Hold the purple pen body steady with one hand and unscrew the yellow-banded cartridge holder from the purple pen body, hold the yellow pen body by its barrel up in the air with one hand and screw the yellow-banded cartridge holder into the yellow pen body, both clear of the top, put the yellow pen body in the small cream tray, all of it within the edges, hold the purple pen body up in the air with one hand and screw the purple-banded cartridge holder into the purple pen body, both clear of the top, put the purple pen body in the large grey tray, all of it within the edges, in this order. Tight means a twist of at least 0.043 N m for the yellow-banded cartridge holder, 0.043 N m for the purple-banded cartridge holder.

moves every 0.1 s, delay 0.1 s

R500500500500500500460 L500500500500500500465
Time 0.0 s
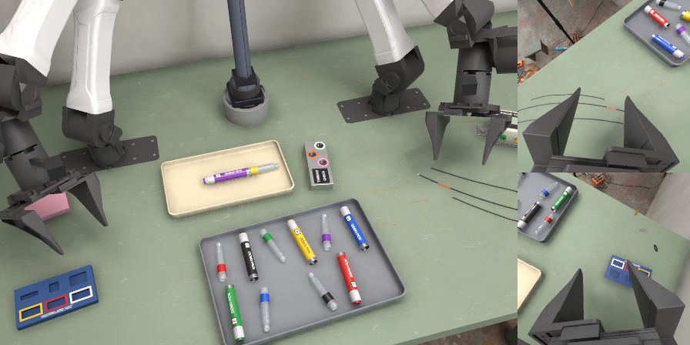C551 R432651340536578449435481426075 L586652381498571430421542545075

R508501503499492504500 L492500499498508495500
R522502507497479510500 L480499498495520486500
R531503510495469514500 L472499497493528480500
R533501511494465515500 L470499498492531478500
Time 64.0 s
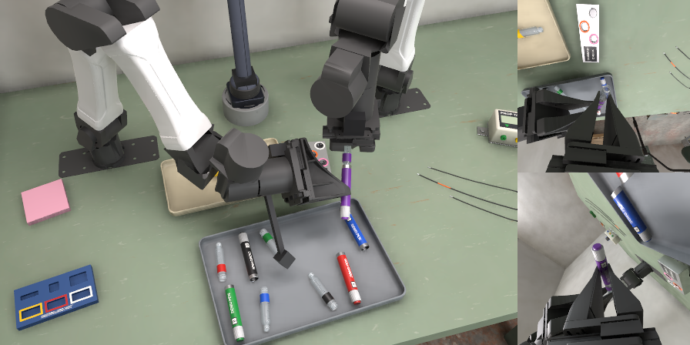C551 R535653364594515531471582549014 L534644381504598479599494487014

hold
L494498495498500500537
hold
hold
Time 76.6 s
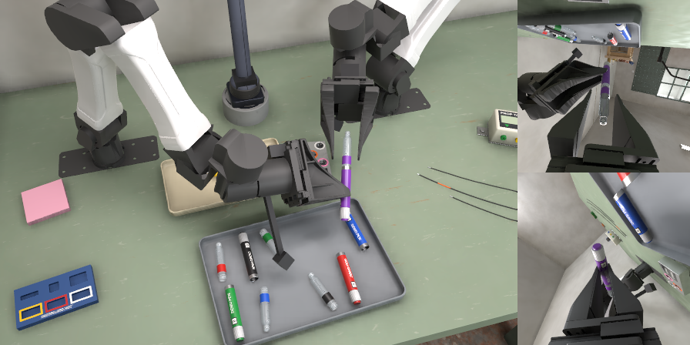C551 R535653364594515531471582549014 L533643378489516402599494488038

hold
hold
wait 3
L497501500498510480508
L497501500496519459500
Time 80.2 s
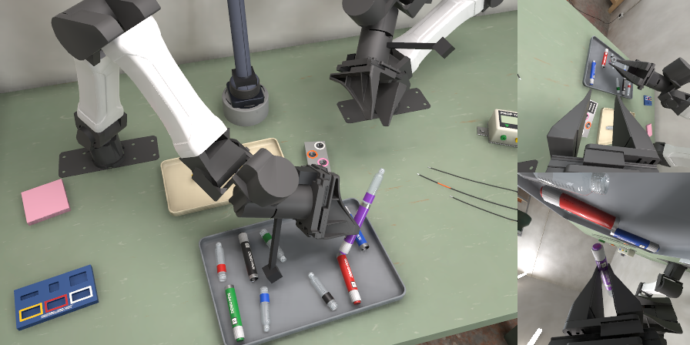C551 R538659350593532517469543585014 L549634390479556420421442480040

R503502498527519518500 L518496506500500499500
R501501500526520517500
R499501500525522517500
R496503502525523517500
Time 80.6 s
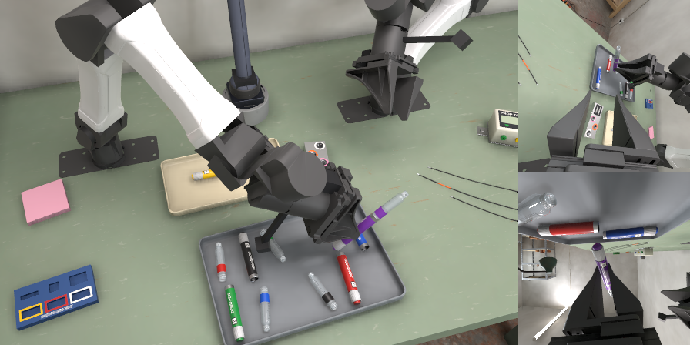C551 R538659350588546509485509598014 L555634391482556419421442478040

R496504503524523517500
R495504504522524517500
R494504504521525517500
R493505505520527517500
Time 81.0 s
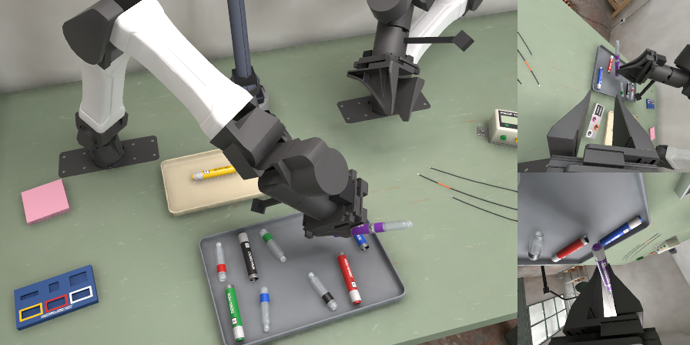C551 R536660351577563501518477596014 L555634391481556420421443479040

R493506505519528516500
R493506505517529516500
R492505505515530516500
R492505504514530516500
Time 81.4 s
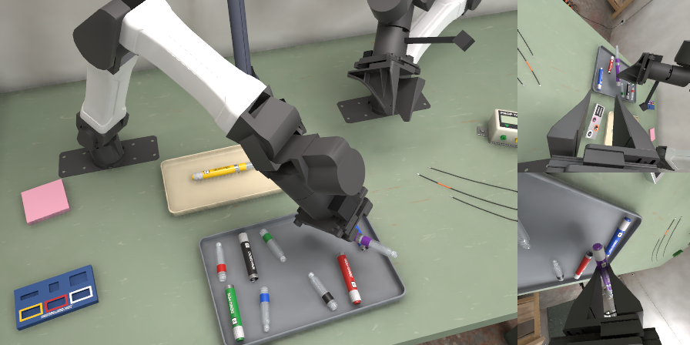C551 R532662353558581493561462570014 L555634391481556420421443478040

R491505503512531516500
R490505502510532516500
R488504502507533516500
R488504502505533516500
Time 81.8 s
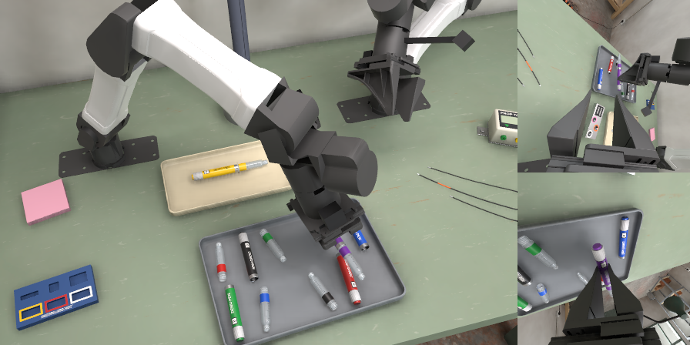C551 R528663354535592486590470531014 L555634391481556420421443478040

R487504500503534515500
R486504498501533515500
R485506496498531514500
R487509495496528512500
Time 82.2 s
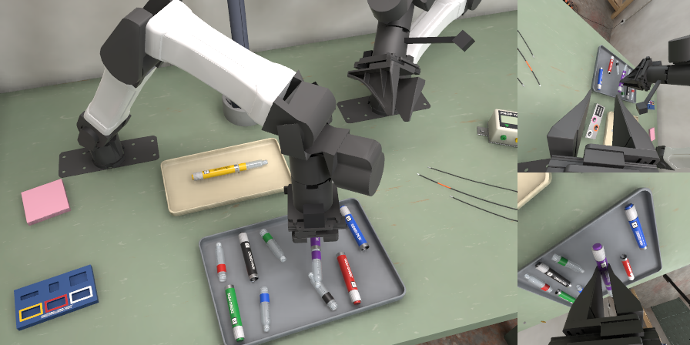C551 R522664354508598479599489487014 L555634391481556420421443478040

R490518495496520509500
R494525495498512505500
R496526496499506503500
R496524498500502503500
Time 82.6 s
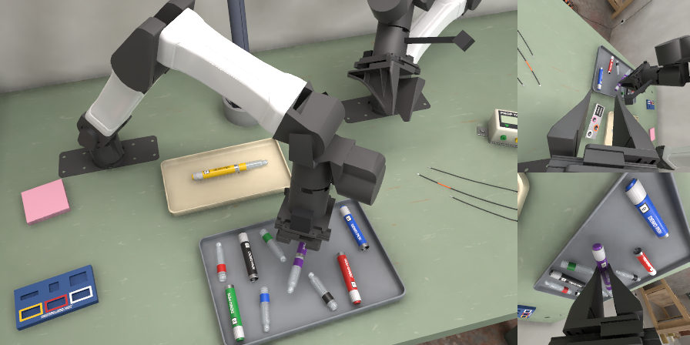C551 R519669351495597475593496464014 L555634391481556420421443478040

R496521498
R496519498500500502500
R497516498
R497513497
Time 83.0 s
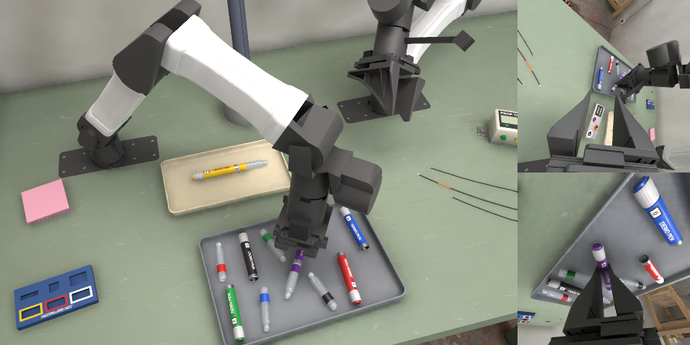C551 R518674351494597475593497463014 L555634391481556420421443478040

R498509498500500501500
R499506498
R499506498
hold
R499505498
hold
R499506498500500501518
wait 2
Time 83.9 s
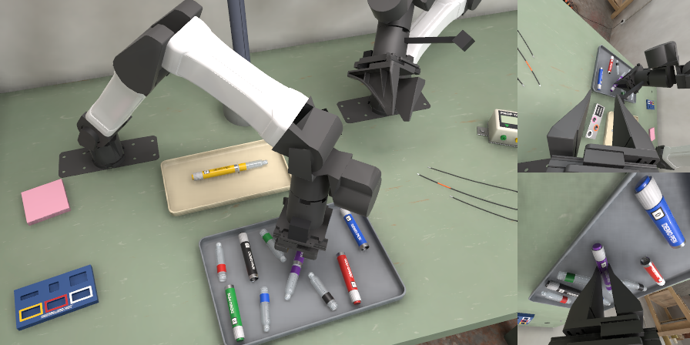C551 R518675351494597475593497463021 L555634391481556420421443478040

hold
hold
R499505498
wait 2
R501483501499500500500
R502461503499500499500
R495446500498500498500
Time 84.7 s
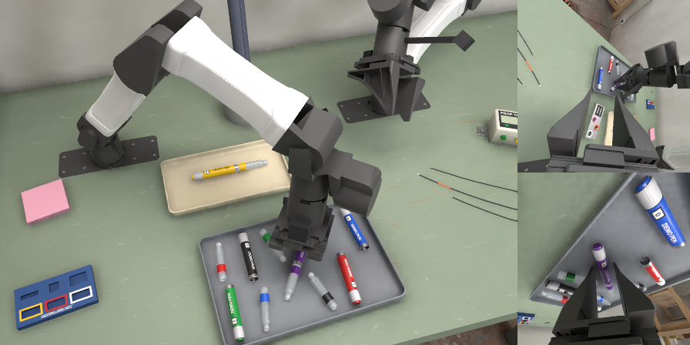C551 R518674352493597475593497464032 L555634391481556420421443478040

R486441498497500498500
R473446500498500499500
R463453499
R458461500
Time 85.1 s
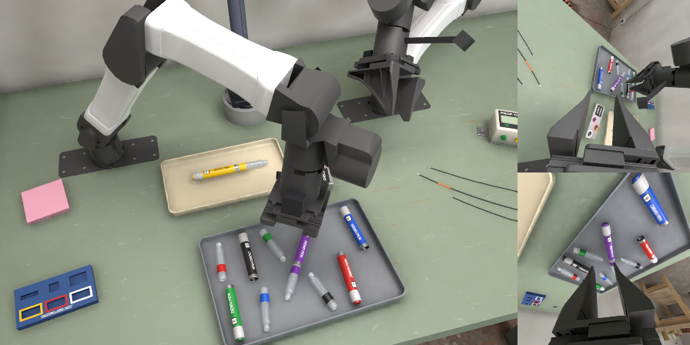C551 R514659352492597475593498464032 L555634391481556420421443478040

R457469504499500501500
R462478506
R469485506
R479491504500500502500
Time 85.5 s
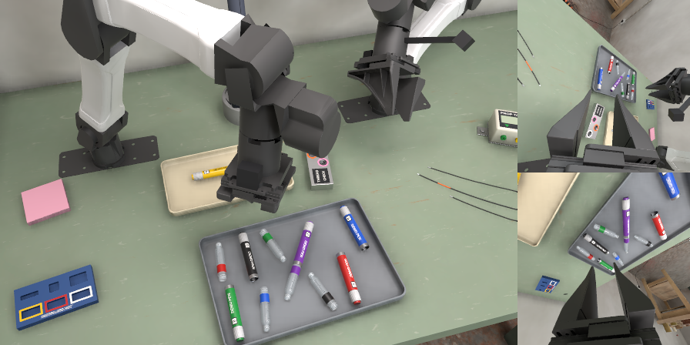C551 R499645353493596474593496463032 L555634391481556420421443478040

hold
R493496501
hold
R494496501
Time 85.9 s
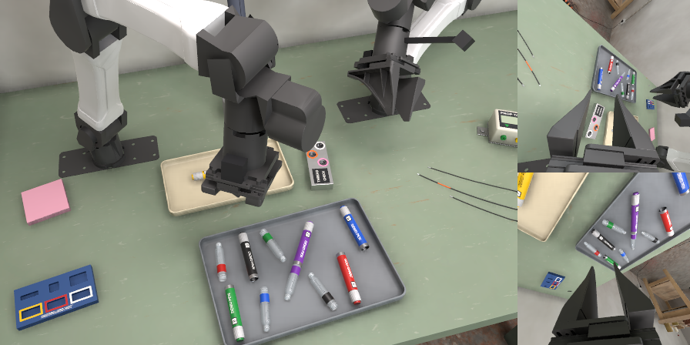C551 R495643353492596474593497463032 L555634391481556420421443478040

hold
hold
hold
hold
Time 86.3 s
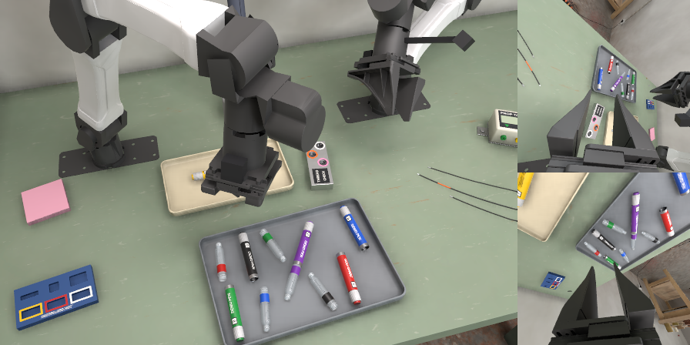C551 R495643353492596474593497463032 L555634391481556420421443478040

hold
hold
hold
hold
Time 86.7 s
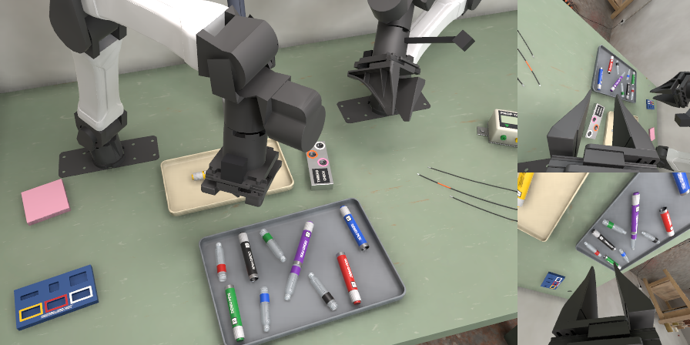C551 R495643353492596474593497463032 L555634391481556420421443478040

done
